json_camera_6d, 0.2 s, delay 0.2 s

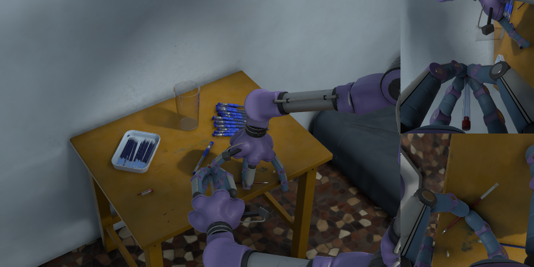R 130 142 1931, -12 82 57, 1 -57 82, 0, tips 0 -10 163, 118 0 177, 0 9 163, -116 0 177. L 26 104 1659, -9 -64 76, 74 47 48, 4, tips 0 11 178, 11 0 179, 0 -12 178, -13 0 178. Camera 1420, -3 -73 -68
{"right": {"position": [0.130, 0.142, 1.931], "rotation": [-0.993, -0.102, -0.055, 0.013, -0.569, 0.822], "gripper": 0.000, "thumb": [0.000, -0.010, 0.163], "index": [0.118, 0.000, 0.177], "middle": [0.000, 0.009, 0.163], "ring": [-0.116, 0.000, 0.177]}, "left": {"position": [0.026, 0.104, 1.659], "rotation": [0.670, -0.607, -0.426, 0.736, 0.473, 0.484], "gripper": 0.004, "thumb": [0.000, 0.011, 0.178], "index": [0.011, 0.000, 0.179], "middle": [0.000, -0.012, 0.178], "ring": [-0.013, 0.000, 0.178]}}

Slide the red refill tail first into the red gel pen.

{"right": {"position": [0.130, 0.143, 1.931], "rotation": [-0.993, -0.103, -0.055, 0.013, -0.569, 0.823], "gripper": 0.020, "thumb": [0.000, -0.017, 0.163], "index": [0.142, 0.000, 0.161], "middle": [0.000, 0.023, 0.163], "ring": [-0.138, 0.000, 0.164]}, "left": {"position": [0.026, 0.104, 1.659], "rotation": [0.670, -0.608, -0.426, 0.736, 0.473, 0.484], "gripper": 0.000, "thumb": [-0.003, -0.009, 0.165], "index": [-0.019, 0.000, 0.157], "middle": [0.001, 0.015, 0.159], "ring": [0.017, 0.000, 0.156]}}
